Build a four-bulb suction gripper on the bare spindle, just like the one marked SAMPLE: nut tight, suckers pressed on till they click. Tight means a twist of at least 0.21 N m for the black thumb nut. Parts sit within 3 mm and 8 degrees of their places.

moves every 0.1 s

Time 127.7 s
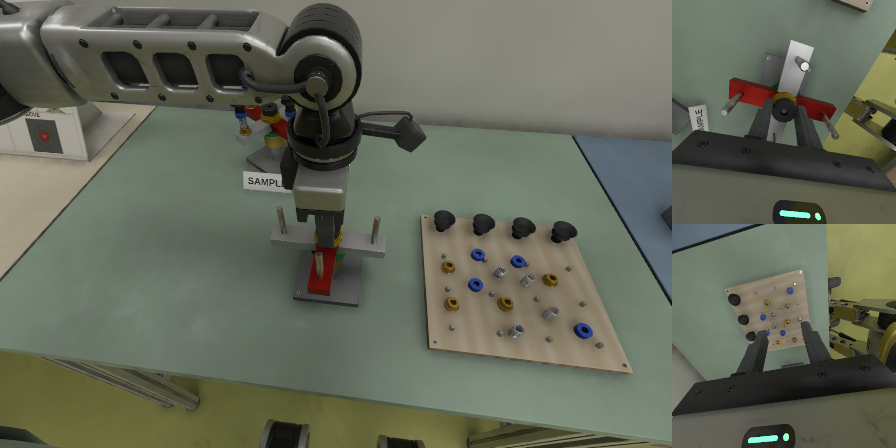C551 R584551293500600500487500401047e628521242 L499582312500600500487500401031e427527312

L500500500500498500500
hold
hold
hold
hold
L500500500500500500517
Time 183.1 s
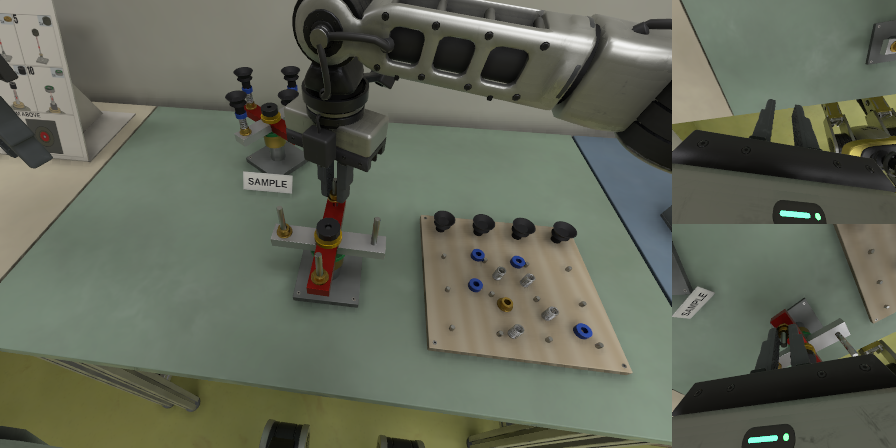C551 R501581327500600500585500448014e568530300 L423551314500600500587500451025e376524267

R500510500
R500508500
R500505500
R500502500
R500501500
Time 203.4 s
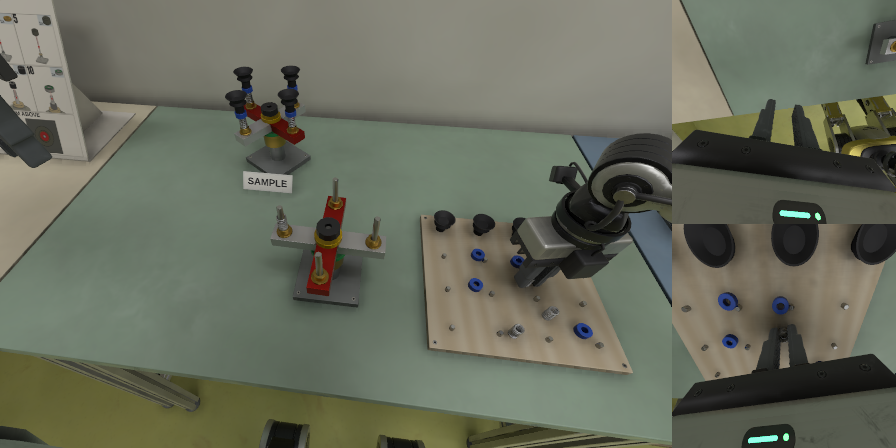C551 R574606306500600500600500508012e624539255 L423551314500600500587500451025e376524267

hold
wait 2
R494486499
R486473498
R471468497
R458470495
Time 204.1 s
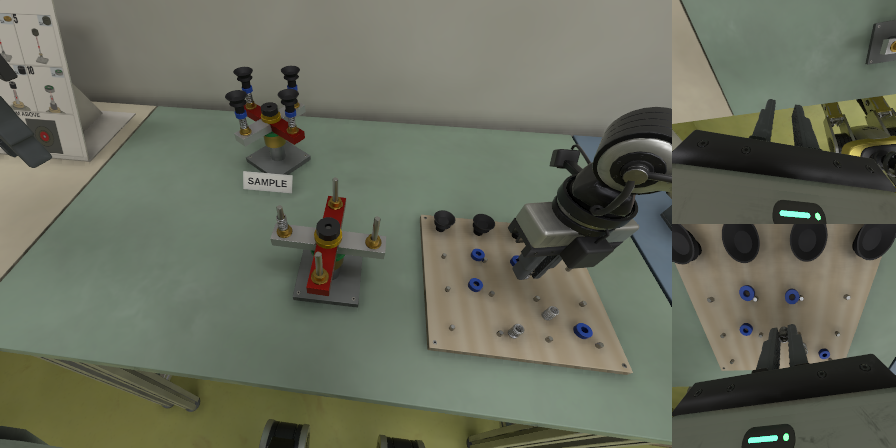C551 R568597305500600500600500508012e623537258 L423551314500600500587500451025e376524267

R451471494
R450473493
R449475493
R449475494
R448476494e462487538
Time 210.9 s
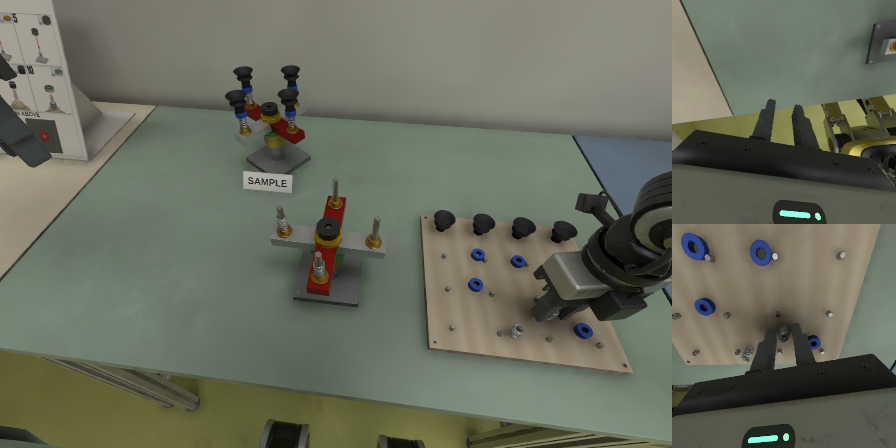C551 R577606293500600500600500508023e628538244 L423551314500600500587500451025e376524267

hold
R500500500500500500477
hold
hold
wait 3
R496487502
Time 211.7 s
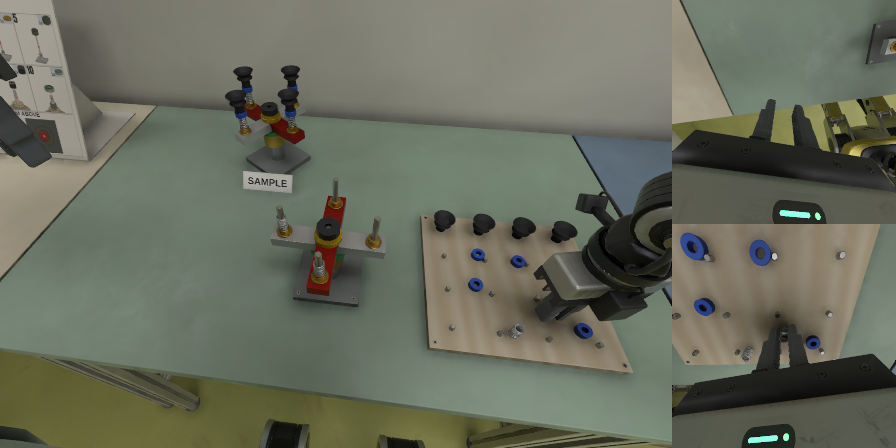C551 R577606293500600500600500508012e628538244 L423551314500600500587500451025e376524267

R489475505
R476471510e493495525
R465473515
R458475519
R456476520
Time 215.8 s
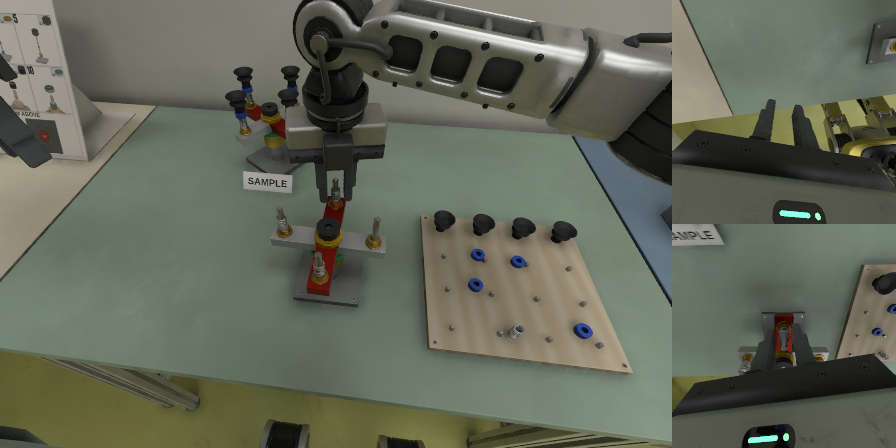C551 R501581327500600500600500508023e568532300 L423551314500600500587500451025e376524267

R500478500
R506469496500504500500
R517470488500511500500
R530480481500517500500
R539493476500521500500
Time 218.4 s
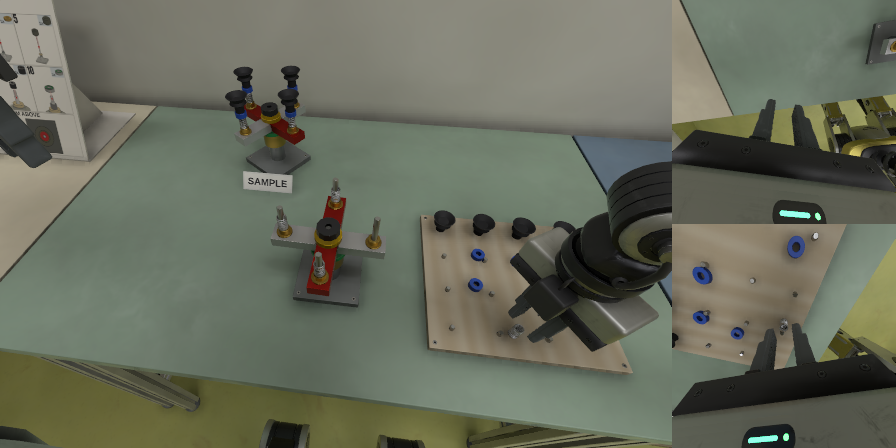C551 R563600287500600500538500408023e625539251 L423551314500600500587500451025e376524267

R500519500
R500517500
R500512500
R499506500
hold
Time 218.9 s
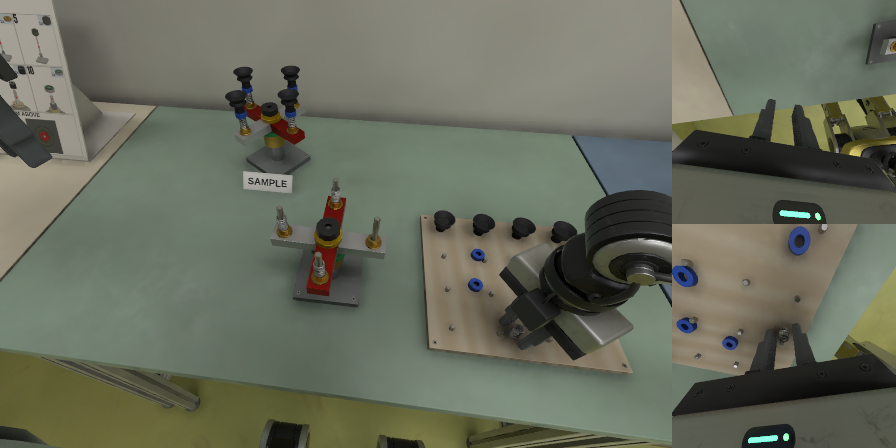C551 R563606287500600500539500408023e625542252 L423551314500600500587500451025e376524267

hold
R500500500500500500477
hold
hold
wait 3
R498487501
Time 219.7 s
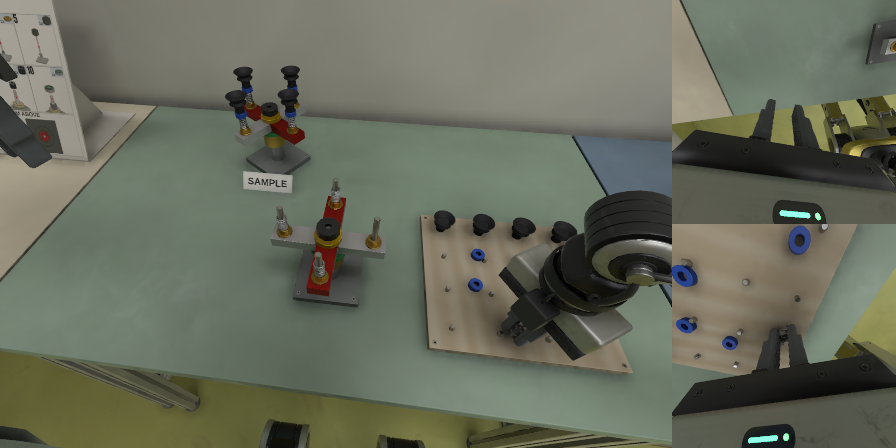C551 R562606287500600500539500408012e625542252 L423551314500600500587500451025e376524267

R493474504
R481468509e492490524
R471468514
R465468517
R463469517
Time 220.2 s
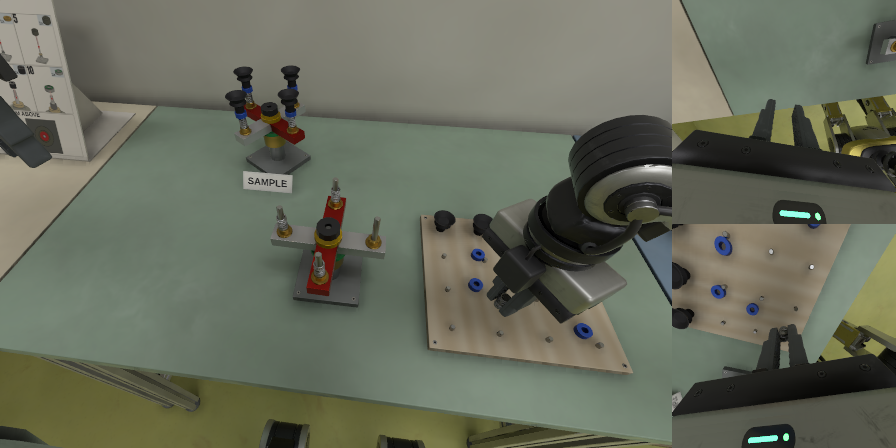C551 R553592291500600500539500408012e618538266 L423551314500600500587500451025e376524267

R462470517
R462471518
R461472518
R461472518
R461474518
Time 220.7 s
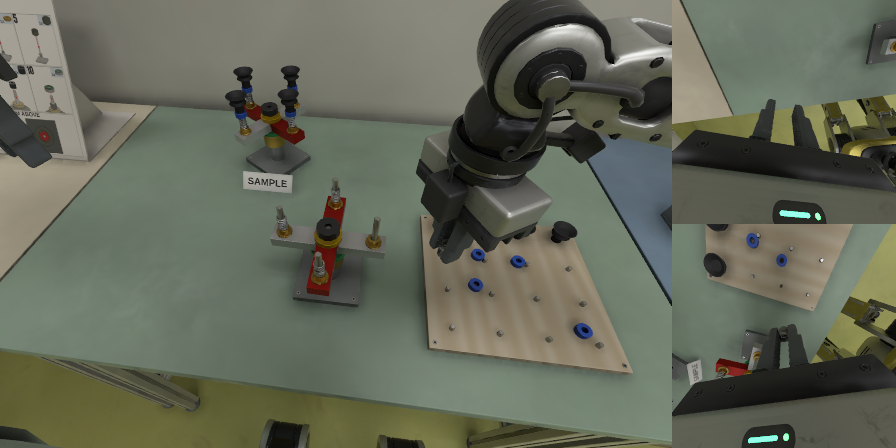C551 R533577301501600499539499408012e600532286 L423551314500600500587500451025e376524267

R460476518e463476523 Le500500500
R463484517e465473518
R468491515
R481500509
R494504504
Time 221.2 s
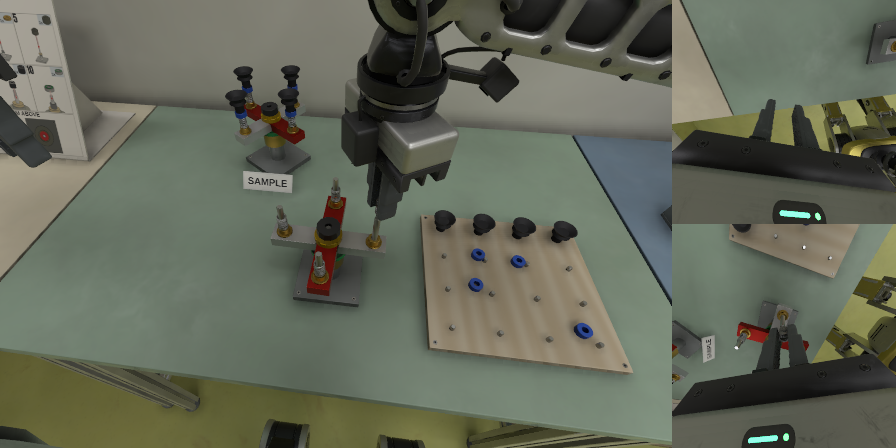C551 R514568310501600499539499408012e584523295 L423551314500600500587500451025e376524267

R500504501
hold
hold
R500502500
R500504499
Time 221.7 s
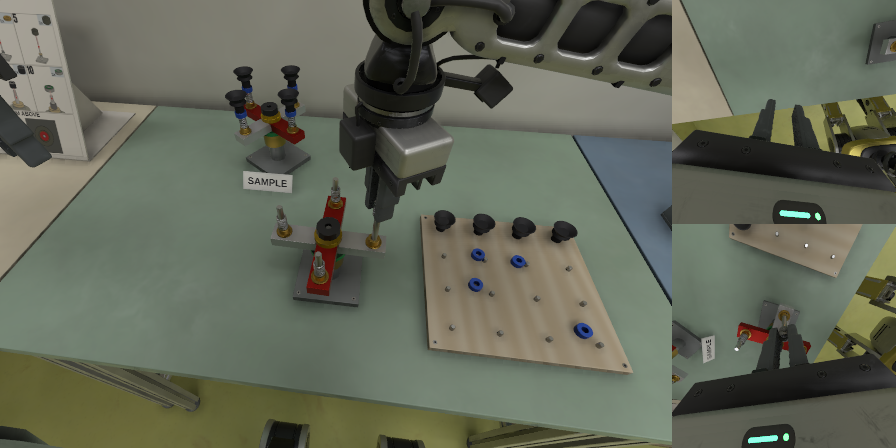C551 R514569310500600500539500408012e584524295 L423551314500600500587500451025e376524267

R500506499
R500508500
R500513500
R501518500
R501520500
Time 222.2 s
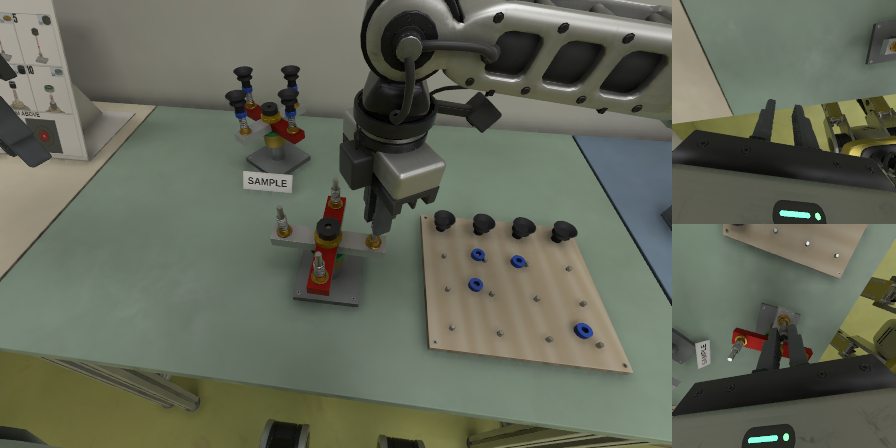C551 R514576310500600500539500408012e584527295 L423551314500600500587500451025e376524267

R500519500
R500513500
R500506500
R500502500
hold
hold
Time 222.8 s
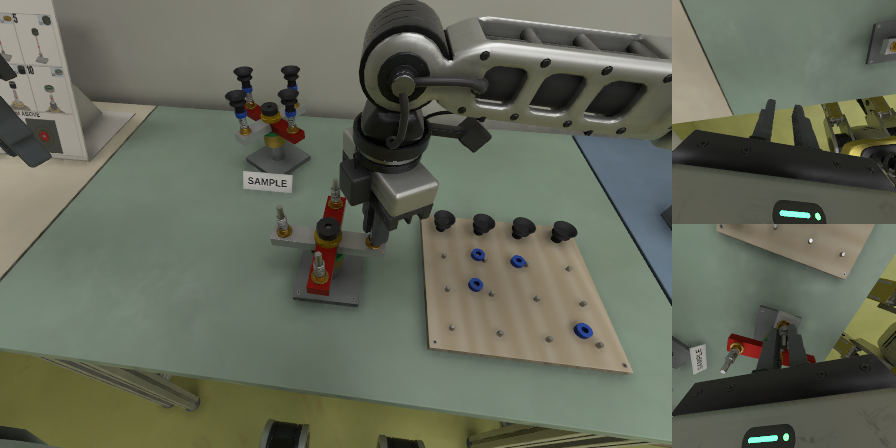C551 R514581310500600500539500408012e584530295 L423551314500600500587500451025e376524267

R500501500500500500514
R500501500500500500511
hold
hold
R500491500
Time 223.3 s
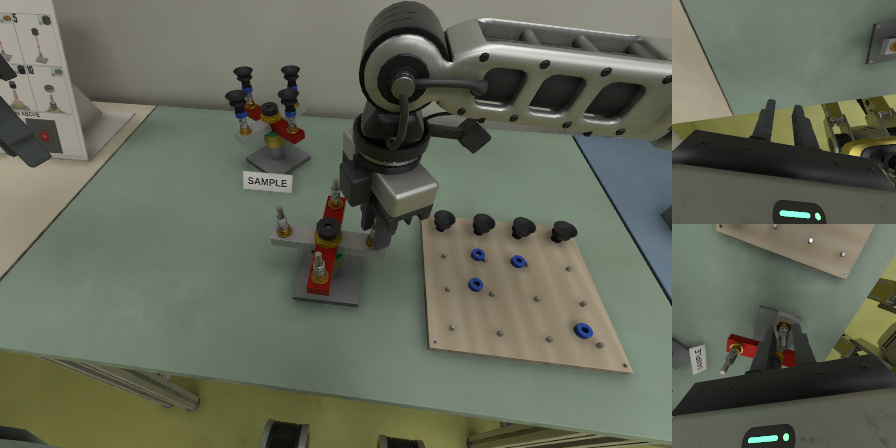C551 R514581310500600500539500408023e584530295 L423551314500600500587500451025e376524267

R500477500
R508470499500501500500
R523476498500503500500
R537492497500505500500
R544510496500506500500
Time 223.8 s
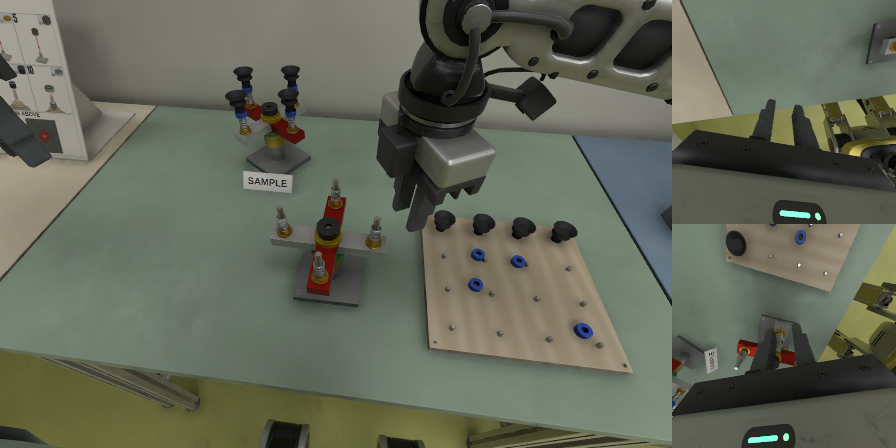C551 R523571309500600500535500406023e592525291 L423551314500600500587500451025e376524267

R546524495500506500507
R545530495500506500500
R544533495500506500500
R542535495500507499500
R536535496500506499500
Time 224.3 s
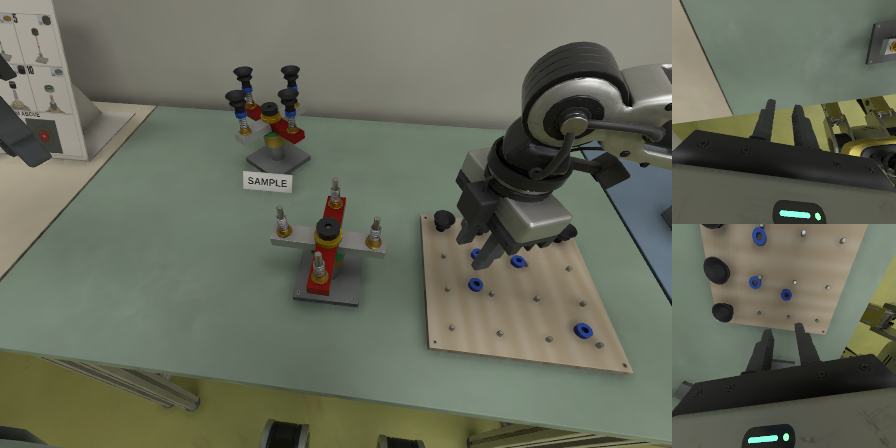C551 R548588306500600500522500403030e612534275 L423551314500600500587500451025e376524267

R529534497500505500500
R519526498500504500500
R508513499
hold
hold
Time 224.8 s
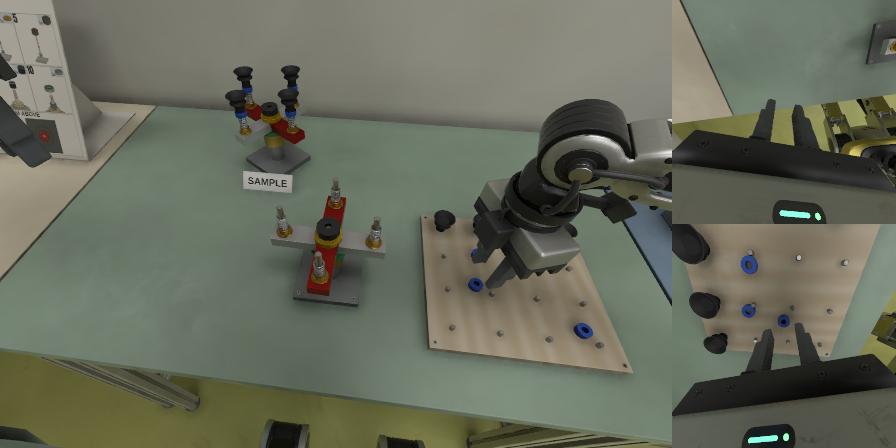C551 R555597305500600500518500402030e617538268 L423551314500600500587500451025e376524267

hold
R500509500e499500501
R500519500
R500523501
R500521500
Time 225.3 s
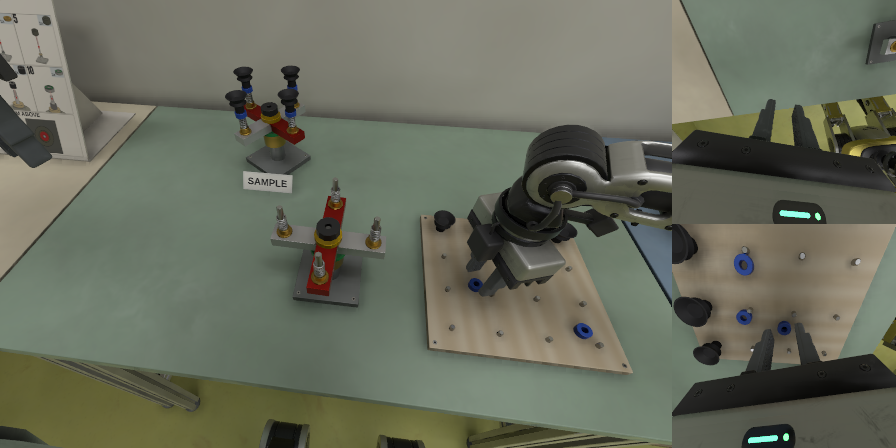C551 R555604305500600500518500402030e616540268 L423551314500600500587500451025e376524267

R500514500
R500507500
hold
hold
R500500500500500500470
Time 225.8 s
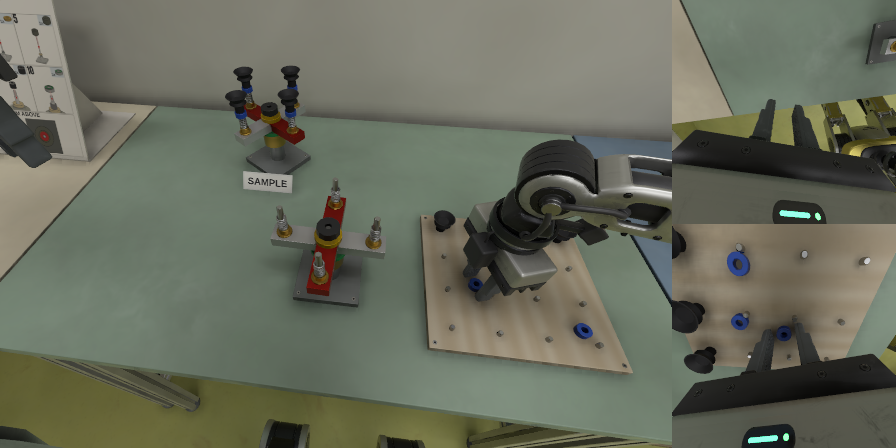C551 R555607305500600500518500402030e616542268 L423551314500600500587500451025e376524267

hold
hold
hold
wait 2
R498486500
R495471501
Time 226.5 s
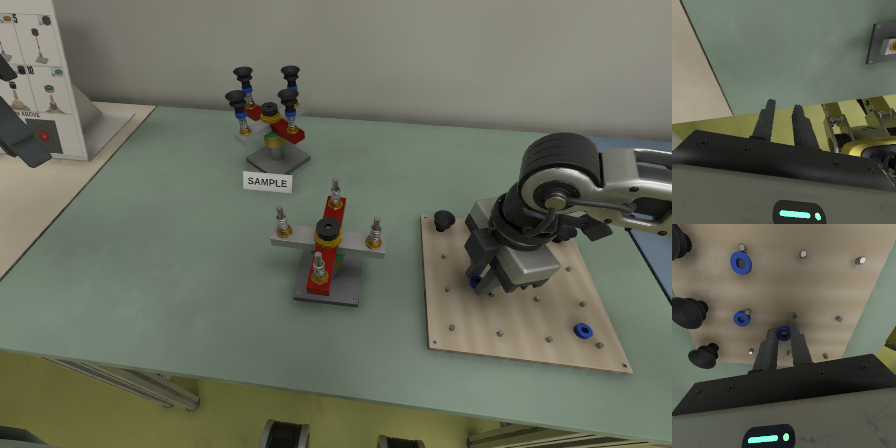C551 R554603305500600500518500402018e616541269 L423551314500600500587500451025e376524267

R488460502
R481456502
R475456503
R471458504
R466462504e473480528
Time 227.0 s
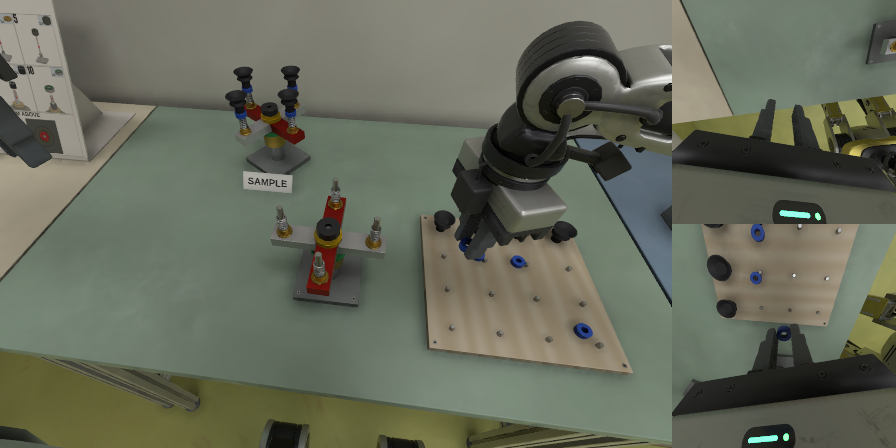C551 R542581307500600500518500402019e610533278 L423551314500600500587500451025e376524267

R462466505
R458471505
R455476506
R452481506
R450485506
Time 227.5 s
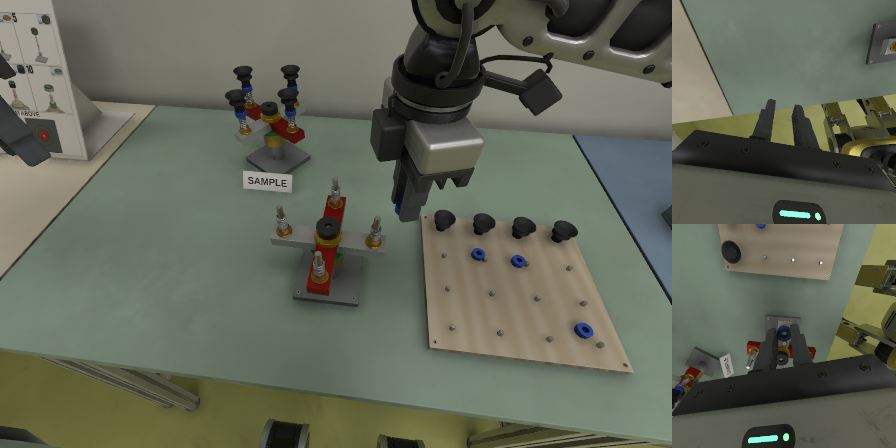C551 R521568310500600500518500402018e590524292 L423551314500600500587500451025e376524267

R450490506
R450495506
R449500507
R449503507
R454507506
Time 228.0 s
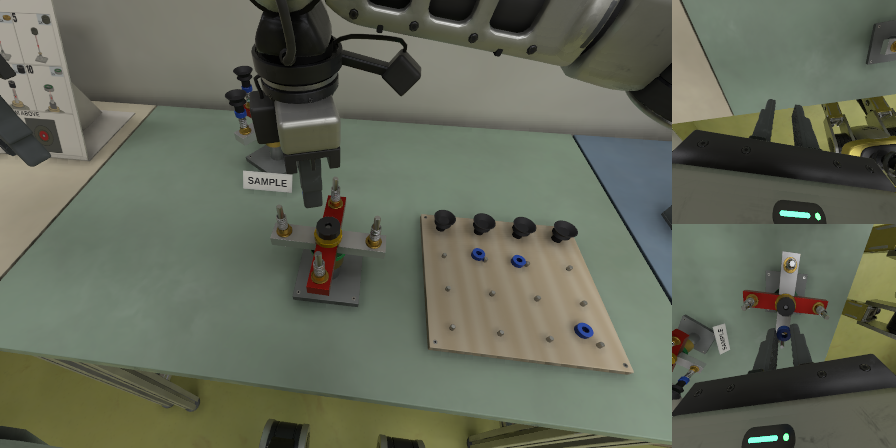C551 R494566313501600500518499402018e564521300 L423551314500600500587500451025e376524267

R462510505
R478510503
R492508502
R500504501
hold
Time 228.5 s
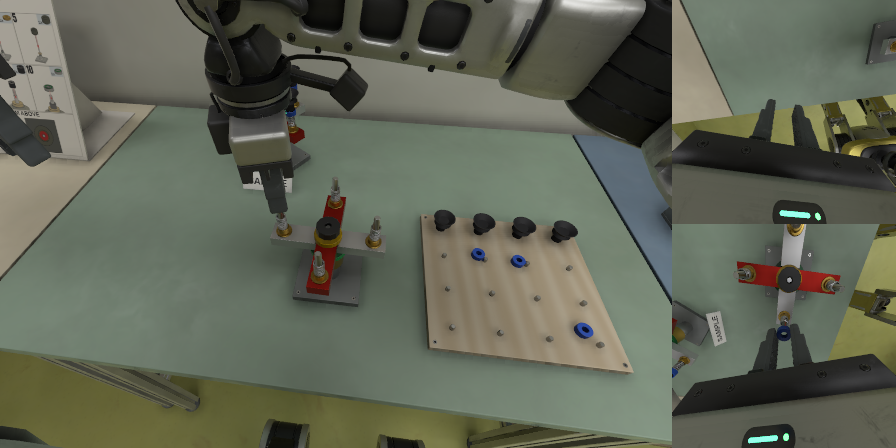C551 R484570315500600500518500402018e554522300 L423551314500600500587500451025e376524267

hold
hold
R500502499
R500503499
R500506500
R500508500
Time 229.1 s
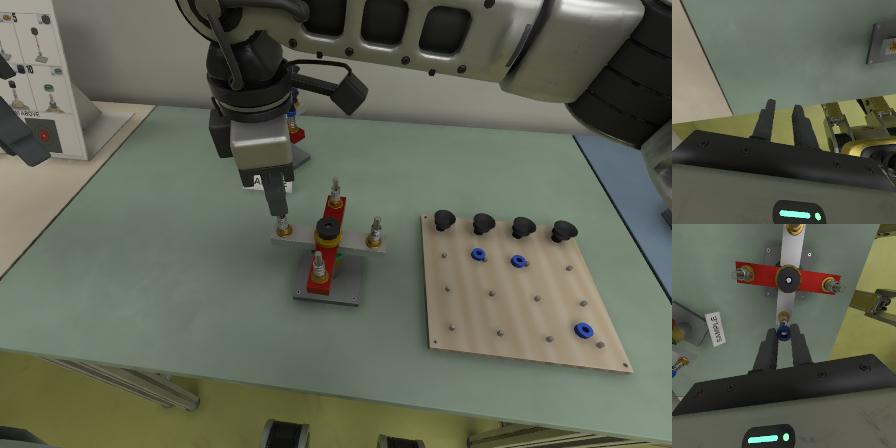C551 R484571315500600500518500402018e554523300 L423551314500600500587500451025e376524267

R500511500
R500512500
R500510500
R500505500
R500502500
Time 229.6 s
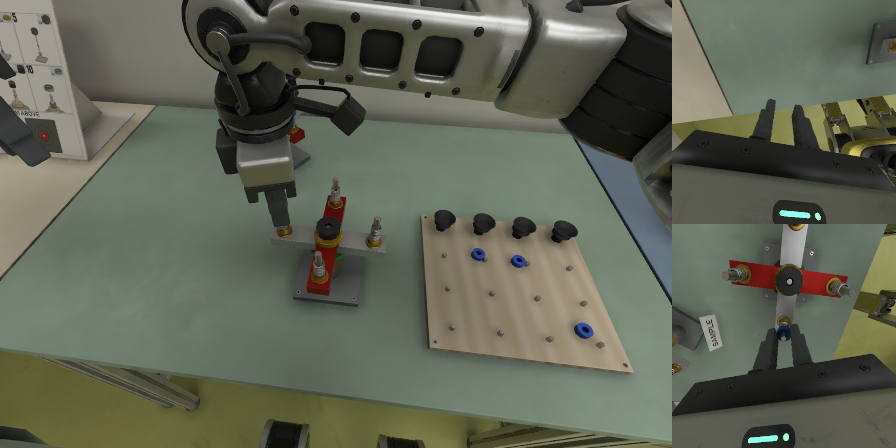C551 R484576315500600500518500402018e554525301 L423551314500600500587500451025e376524267

hold
hold
R500501500500500500515
R500501500500500500511
hold
hold
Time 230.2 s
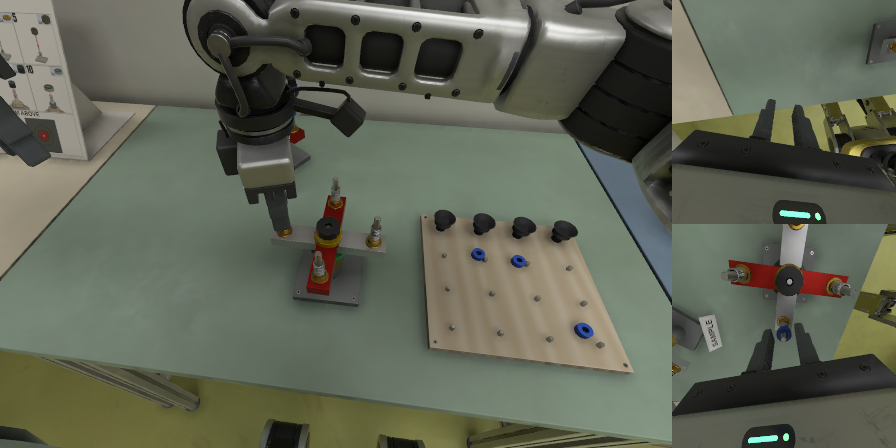C551 R484576315500600500518500402029e554526301 L423551314500600500587500451025e376524267

R502492500
R505480500
R516473500500502500500
R533475501500503500500
R545484501500504500500
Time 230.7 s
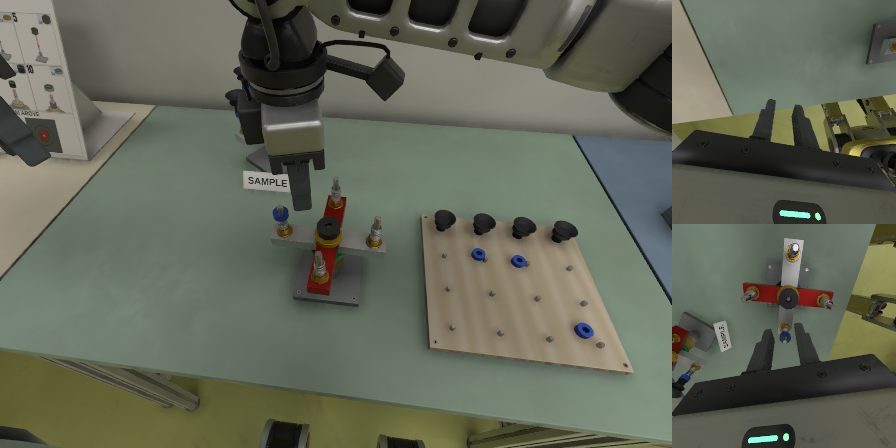C551 R491567315500600500516500401029e561521300 L423551314500600500587500451025e376524267

R551494501500505500500
R552502501499505500500
R552508501499505500500
R551512501500505499500
R550515501500505499500
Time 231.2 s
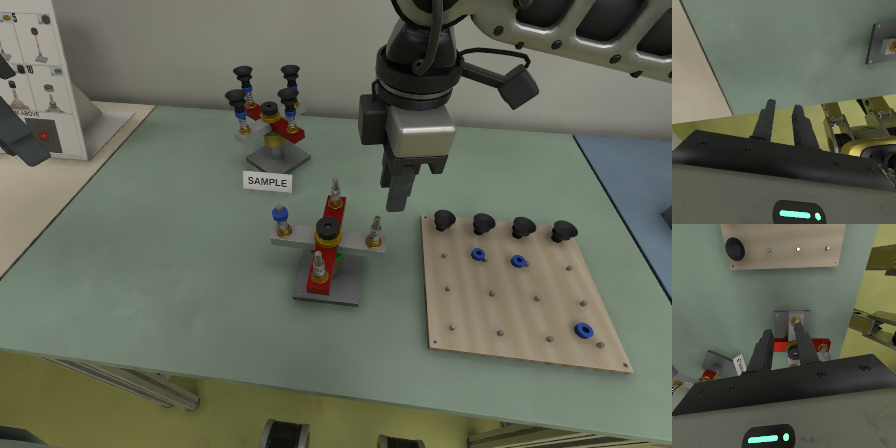C551 R518568315500600501507501400029e587523294 L423551314500600500587500451025e376524267

R549517501499504500500
R549519501499504500500
R549520501500505499500
R548521501500505499500
R547523501500505500500
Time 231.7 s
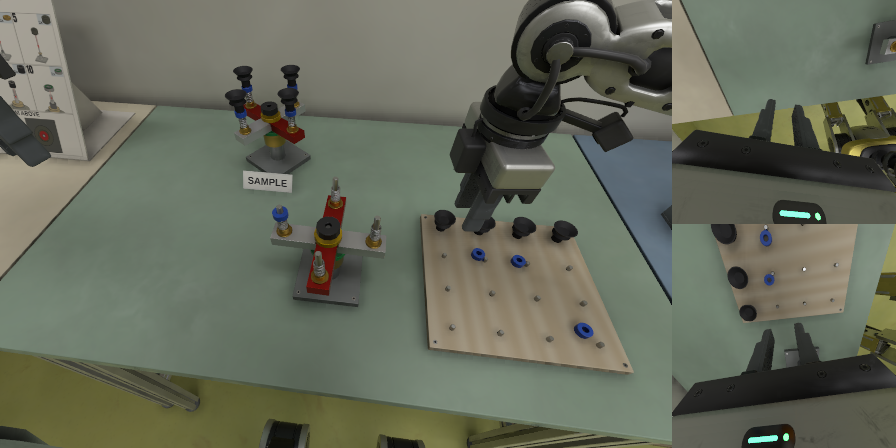C551 R547579315500600500497500400029e607530280 L423551314500600500587500451025e376524267

R547525501500505500500
R546525501500505500500e525505470
R545526501500505499500
R542525501500504499500
R536525500500504500500
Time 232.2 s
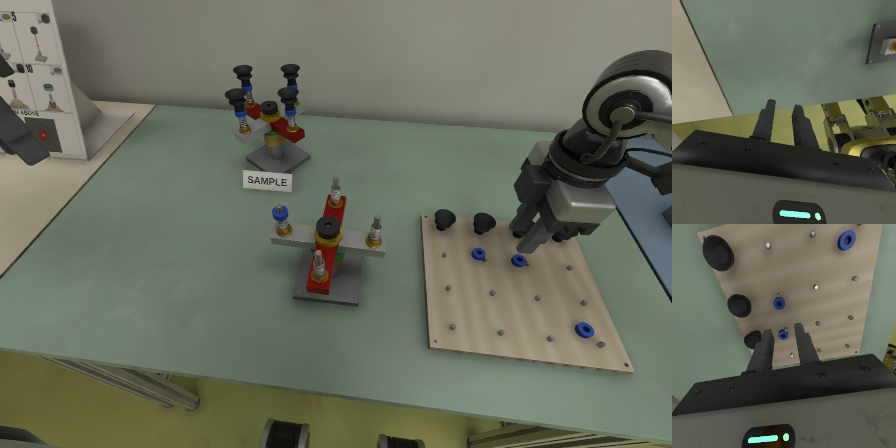C551 R570593315500600500489500401029e620533265 L423550314500600500587500451025e376524267

R525518500
R511509500
hold
hold
hold
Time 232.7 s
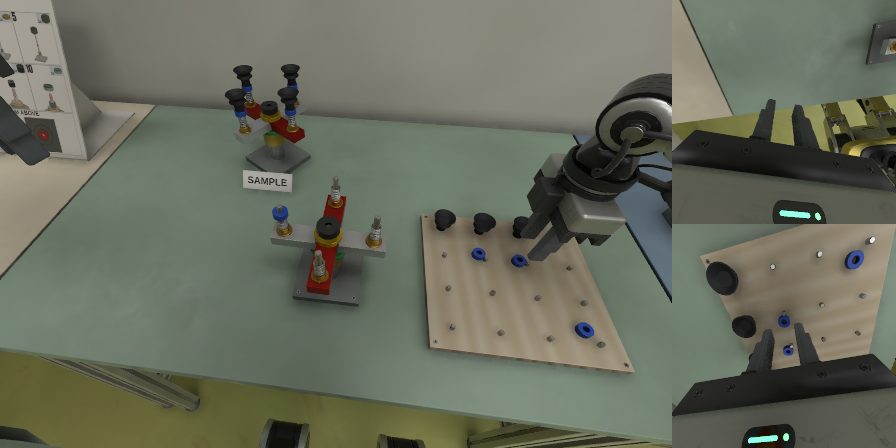C551 R575596315500600500487500401029e622535261 L423550314500600500587500451025e376524267

R500509500
R500518500
R500523500
R500521500
R499515500
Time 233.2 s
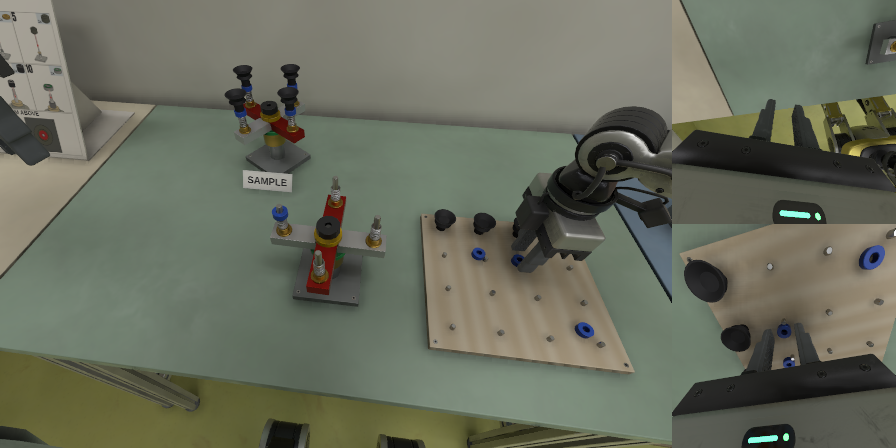C551 R575606315500600500487500401029e621538261 L423550314500600500587500451025e376524267

R499508500
hold
hold
R500499500500500500471
hold
